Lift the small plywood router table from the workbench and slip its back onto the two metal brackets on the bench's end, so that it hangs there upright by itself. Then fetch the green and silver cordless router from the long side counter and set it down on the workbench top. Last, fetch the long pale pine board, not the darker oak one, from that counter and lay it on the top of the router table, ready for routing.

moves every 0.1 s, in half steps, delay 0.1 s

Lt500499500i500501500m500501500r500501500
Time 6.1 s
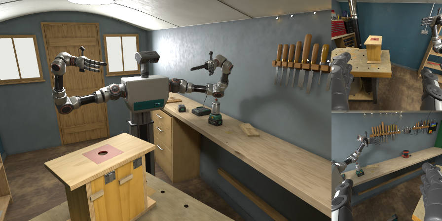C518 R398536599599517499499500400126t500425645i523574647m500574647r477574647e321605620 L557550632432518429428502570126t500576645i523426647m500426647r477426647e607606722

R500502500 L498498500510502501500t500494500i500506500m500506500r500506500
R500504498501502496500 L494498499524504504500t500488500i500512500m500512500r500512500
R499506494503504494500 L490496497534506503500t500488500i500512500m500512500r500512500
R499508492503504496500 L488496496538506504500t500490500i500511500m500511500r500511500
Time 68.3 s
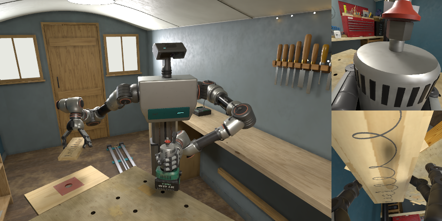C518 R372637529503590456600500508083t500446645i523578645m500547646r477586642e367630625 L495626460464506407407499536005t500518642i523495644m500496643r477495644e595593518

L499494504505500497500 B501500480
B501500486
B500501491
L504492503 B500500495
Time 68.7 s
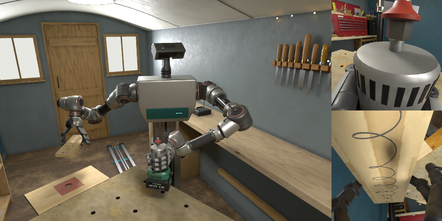C518 R367637537501590456600500501083t500446645i523578645m500547646r477586642e368630632 L486626461458507409409499542005t500518642i523495644m500496643r477495644e589593511

L504492503507500497500
L500492502
hold
hold
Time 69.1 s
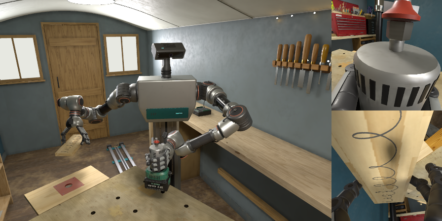C518 R366637538500590456600500500083t500446645i523578645m500547646r477586642e368630634 L485626460457508410410500543005t500518642i523495644m500496643r477495644e588593511

hold
R502486472500516500500 L502498498
R501476439500530500500 L499502492
R499470415500534500500 L498508486
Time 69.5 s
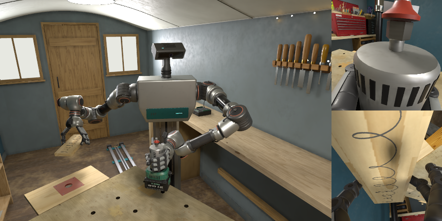C518 R366636536498590456600500496083t500446645i523578645m500547646r477586642e366629631 L485626460457507410410500543005t500518642i523495644m500496643r477495644e588593510

R500472405500534500500 L500510484
R504490406498534500500 L502508486
R506516416498536502500 L501506492504502499500
R509550439498536502500e474464446 L498504500
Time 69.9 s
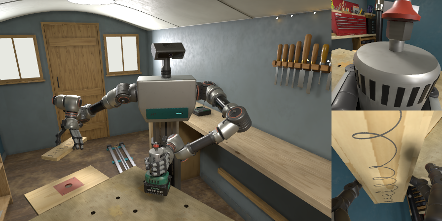C518 R366632515487590459595500470084t500446645i523578645m500547646r477586642e351619609 L484629456457508410410500543005t500518642i523495644m500496643r477495644e588594511

R510578461498534500500e486480470 L497504504
R511592481498530498500 L497504506
R511594494498528498500 L497506508
R510580498498524500500 L499506508
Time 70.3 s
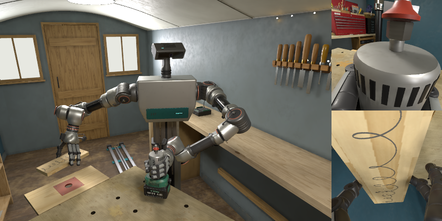C518 R368647505476590464584501446084t500446645i523578645m500547646r477586642e347614600 L484632456457507410410499543005t500518642i523495644m500496643r477495644e587596511

R510560500500520500500 L501512506
R508538501500512500500 L501528504i500503499m500504499
R504524503500506500500 L502546502
R499516504e502502502 L502548502
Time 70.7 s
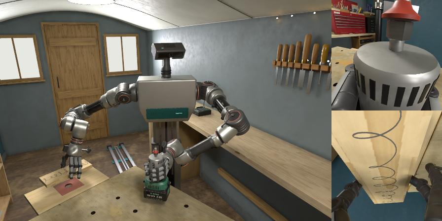C518 R369661504471590467575501434084t500446645i523578645m500547646r477586642e349618597 L484637456457507410410499543005t500518642i523495644m500496643r477495644e586599511

R499510504e499500504 L501538504
R501504504e500500502 L499526504i500505498r500506498
R501502504e502504500 L499516504
Re500502502 L501504504
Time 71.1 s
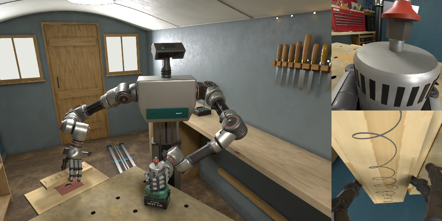C518 R369664504470590468574501433084t500446645i523578645m500547646r477586642e349618597 L484647456457507410410499543005t500518642i523495644m500496643r477495644e584606512

L501500504
R502498502
hold
hold
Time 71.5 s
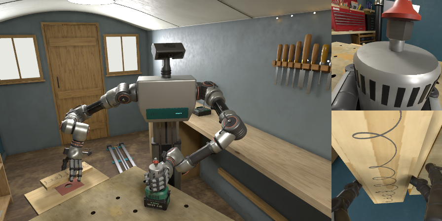C518 R369665504470590468575501433084t500446645i523578645m500547646r477586642e349619597 L483648456457508410410500544005t500518642i523496643m500496643r477495644e584606512

hold
R502498498
hold
hold
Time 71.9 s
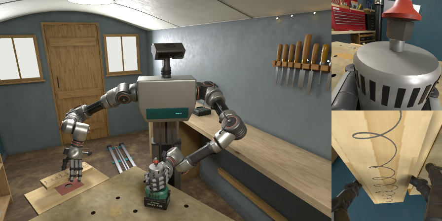C518 R369665504470590468575501433084t500446645i523578645m500547646r477586642e349619597 L483648457457508410410500543005t500518642i523496643m500496643r477495644e584606512

R500496500 L502498498502502498500
Li500503499r500507497
hold
R502516500 L502504498496500501500t500492498i500502500m500502499r500503499
